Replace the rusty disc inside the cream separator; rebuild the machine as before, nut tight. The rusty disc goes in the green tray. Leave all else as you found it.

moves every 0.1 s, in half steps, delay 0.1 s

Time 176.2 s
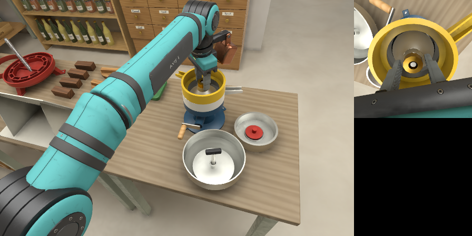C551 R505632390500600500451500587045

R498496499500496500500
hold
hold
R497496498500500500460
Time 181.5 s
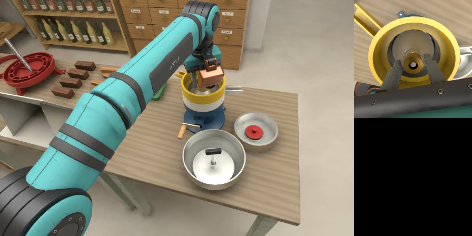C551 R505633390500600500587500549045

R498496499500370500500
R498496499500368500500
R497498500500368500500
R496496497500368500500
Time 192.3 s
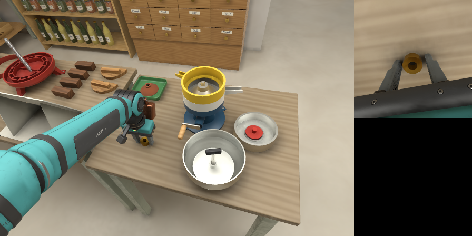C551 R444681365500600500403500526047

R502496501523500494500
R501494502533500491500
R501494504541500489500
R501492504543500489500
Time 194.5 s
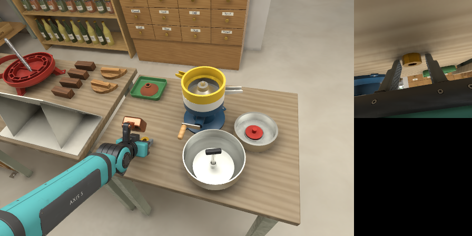C551 R444679367519569570403500526048

hold
R501498498
hold
hold
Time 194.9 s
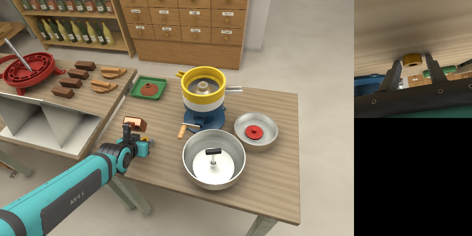C551 R445679367519569570403500526048

hold
R500498500500500500460
R500498500500500500460
R500498500500500500463
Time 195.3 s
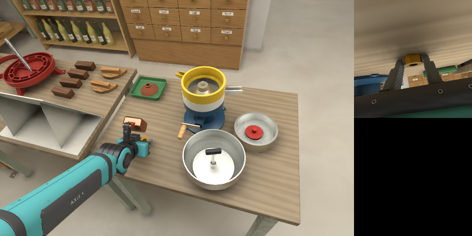C551 R445679367519569570403500526033

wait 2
R499496498492500502500
R499494498485500504500
R499492498473500507500
R499490498465500509500
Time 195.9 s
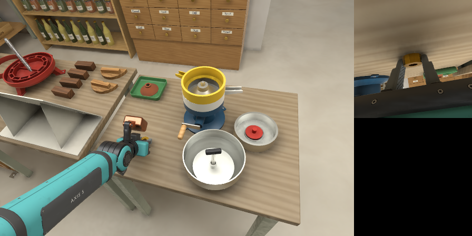C551 R445679367518573566403500526033

R499492498461500510500
R499492498457500511500
R499492498457500511500
R499492496457500511500
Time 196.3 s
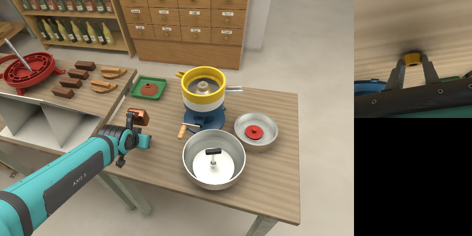C551 R445678367513587547403500526033

R499494496457500511500
R499494496457500511500
R499496498456500512500
R499496498456500512500
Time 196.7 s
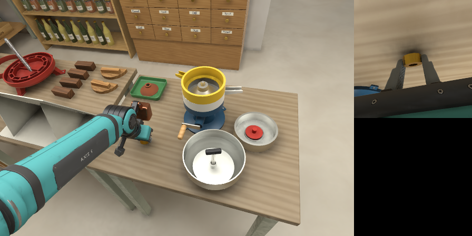C551 R445677367507597524403500526033

R499496498456500512500
R499496496456500512500
R499498496457500511500
R499498496457500511500
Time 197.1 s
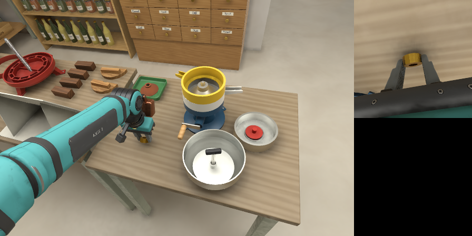C551 R445677366500600499403500526033

R499500496457500511500
R499500496456500512500
R499500496456500512500
R499500496457500511500
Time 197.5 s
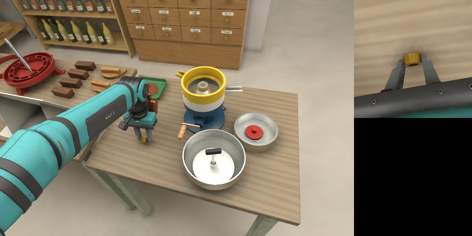C551 R445677366493596474403500526033

R499502496461500510500
R499502496469500508500
R499500498481500505500
hold
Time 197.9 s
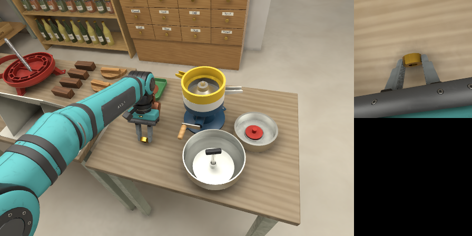C551 R444678366488588454403500526033

hold
hold
R498500499
R498502499500500500519
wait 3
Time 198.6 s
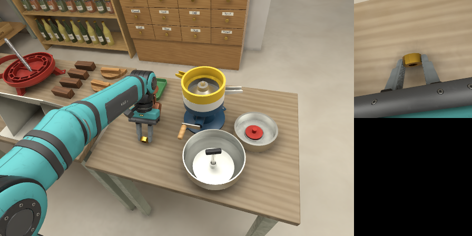C551 R444678366487587452403500526033

hold
hold
hold
hold
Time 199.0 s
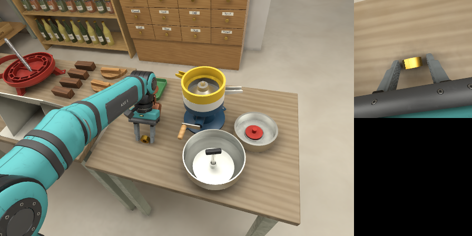C551 R444678366487587452403500526052

hold
R499498498508500498500
R500498500515500496500
R500496500527500493500
R501496502537500490500
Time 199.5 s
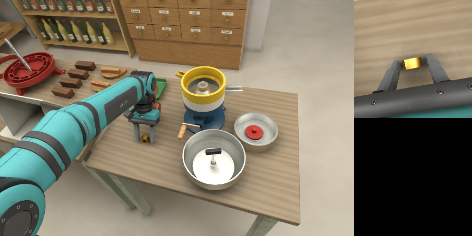C551 R444679366488589457403500526052

R501496502543500489500
R501496502544500488500
R501496502544500488500
R501496502544500488500
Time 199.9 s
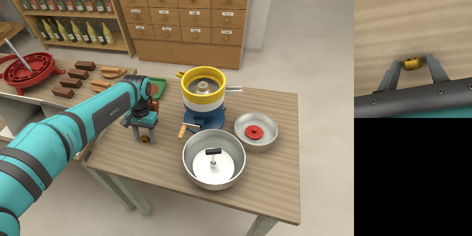C551 R445678366495598482403500526052

R501496502544500488500
R501496502544500488500
R500496500544500488500
R500496500544500488500
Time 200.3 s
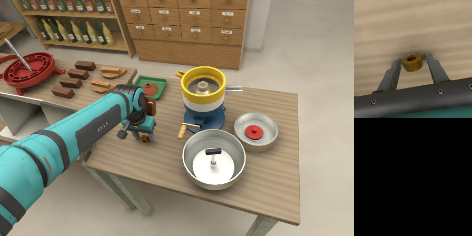C551 R445678367502600507403500526052

R500496500544500488500
R502496501543500489500
R502494501543500489500
R500494500544500488500
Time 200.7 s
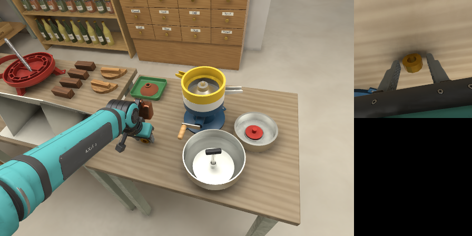C551 R445678367507596529403500526052

R500496500544500488500
R500496500544500488500
R500496500544500488500
R500496500543500489500
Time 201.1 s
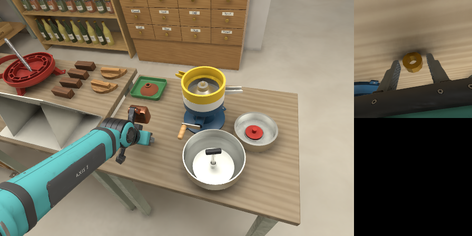C551 R445678368514584552403500525052

R499496498537500490500
R499496498529500492500
R499498498519500495500
hold
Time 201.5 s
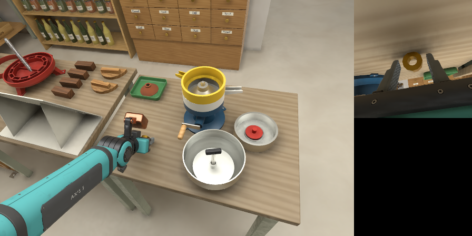C551 R445677368518571568403500525052

hold
hold
hold
R499496498500500500460
R499496498500500500460
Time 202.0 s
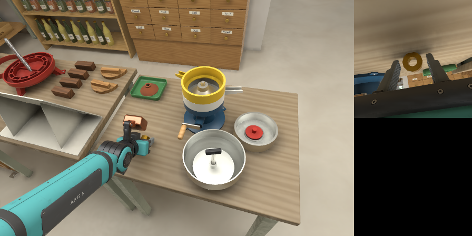C551 R445677368518569570403500526052

R499496498500500500460
R500498500500500500467
hold
hold
R499496498496500501500
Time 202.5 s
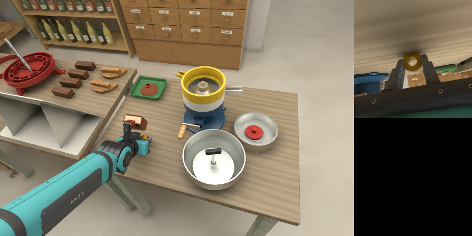C551 R445677368518569570403500526033

R499496498488500503500
R499494498477500506500
R499496498467500509500
R499496496459500511500
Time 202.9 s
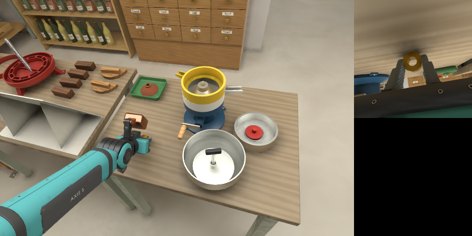C551 R445677368517575564403500526033

R499496496456500512500
R499496496454500512500
R499494496454500512500
R499496496454500512500
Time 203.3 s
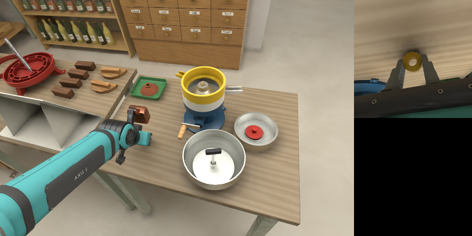C551 R445677367511590543403500526033

R498496494456500512500
R498500494456500512500
R499500496456500512500
R499500496454500512500
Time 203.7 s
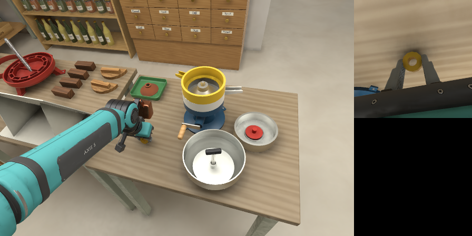C551 R445677367504598518403500526033

R499502496454500512500
R499502496454500512500
R499504496454500512500
R499504496454500512500
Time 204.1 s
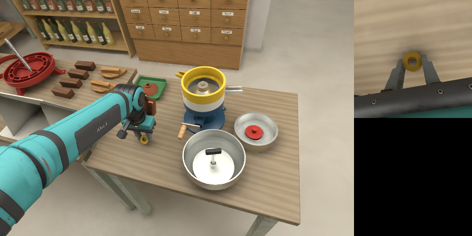C551 R445678366497600491403500526033

R499504496454500512500
R499504496457500511500
R499504496465500509500
R499504496475500507517
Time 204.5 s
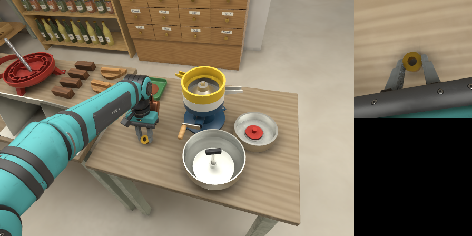C551 R445679366491594466403500526033

hold
hold
hold
hold
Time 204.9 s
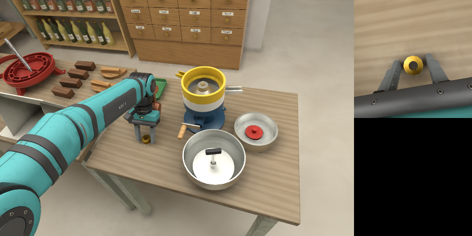C551 R445679366489590458403500526050

hold
R500498500506500498500
R500498500514500496500
R500498500523500494500
R501498502531500492500
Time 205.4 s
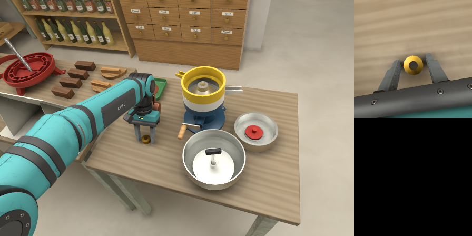C551 R445679366490593464403500526050

R501500504535500491500
R501500504537500490500
R501500504537500490500
R501498504537500490500
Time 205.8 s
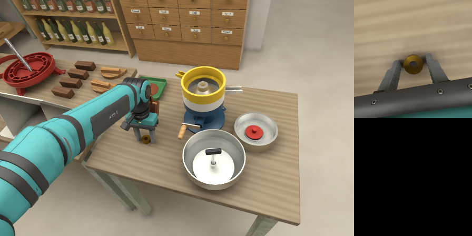C551 R445680367495598483403500526050

R501498502533500491500
R501498502527500493500
hold
hold
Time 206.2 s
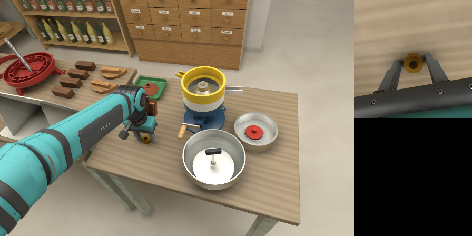C551 R445680367500600499403500525050

hold
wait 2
R499498498502500499460
R500498500502500499460
R499498498500500500460
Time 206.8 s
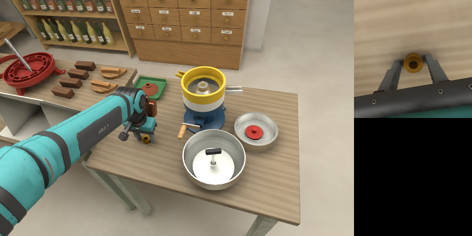C551 R445680367500600500403500525034

R499498498500500500490
R499490498500500500490
R499476498499500498490
R502448501499494498500
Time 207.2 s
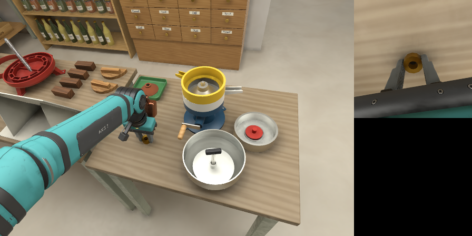C551 R445679367500600500403500525033

R510416506500486500500
R523390511500474500500
R539376516500464500500
R551370521500458500500
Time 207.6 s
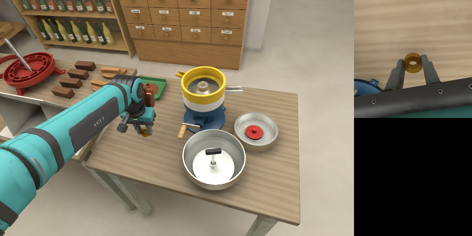C551 R449663369500600500401500513033

R558372523500456500500
R564376526500454500500
R570382526500452500500
R574388527500452500500
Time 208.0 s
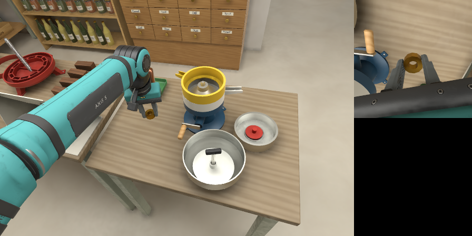C551 R459642374500600500401500486033

R579394527500452500500
R588402529500452498500
R598412530501452498500
R608428535499452497500
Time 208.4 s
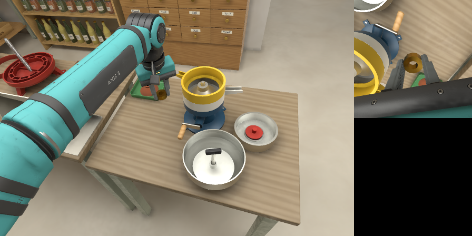C551 R474626379500600501409500459033

R621448539498454499500
R624476544498456499500
R622502543500460500500
R603518535501468498500
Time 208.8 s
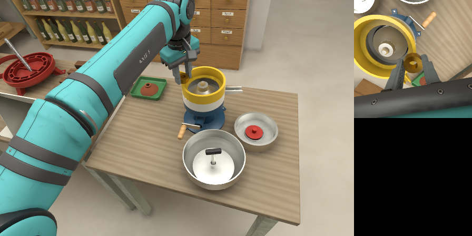C551 R497621387500600500424500435033

R575522525501478498500
R545516513501488499500
R519508507
R507502501500498500500
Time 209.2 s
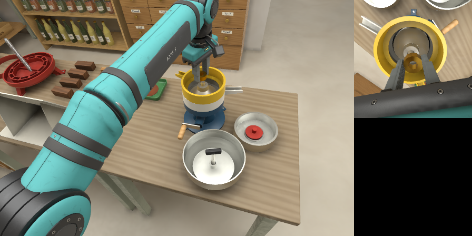C551 R505624389500600500429500429033

hold
R499498499
hold
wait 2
R496496499
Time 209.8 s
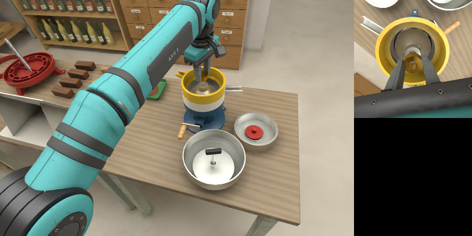C551 R505624390500600500430500429033

hold
hold
R496496499
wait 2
R499504499
R500512497
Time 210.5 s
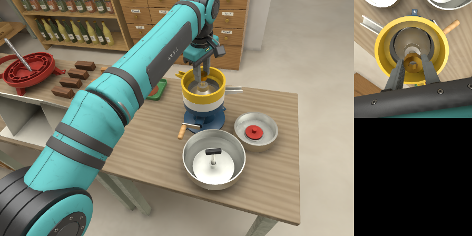C551 R504624390500600500430500429033

R500522497
R499526499
R497524497
R496520499
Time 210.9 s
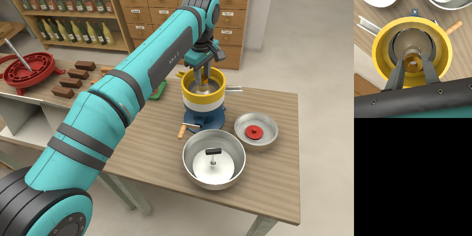C551 R505629390500600500429500429033

R499512499
R499504499
hold
hold
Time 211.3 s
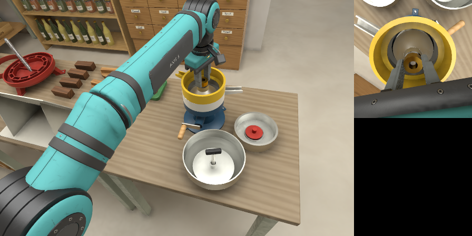C551 R505630390500600500429500429033

R497498497500526500500
R496498499500556500500
R497498497500592500500
R497500498500618500500
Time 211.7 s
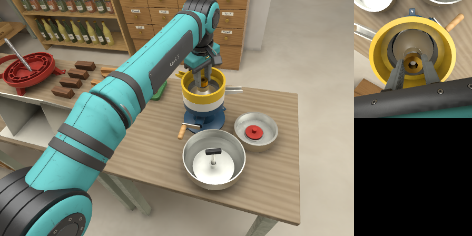C551 R505630390500600500414500449033

R497500498500634500500
R496498499500640500500
R496498497500642500500
R496498498500642500500
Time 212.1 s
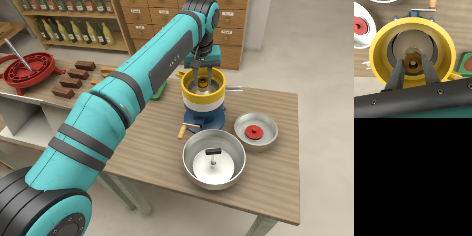C551 R505630390500600500403500526033

R497498497500642500500
R496498497500642500500
R498498497500642500500
R497498497500640500500
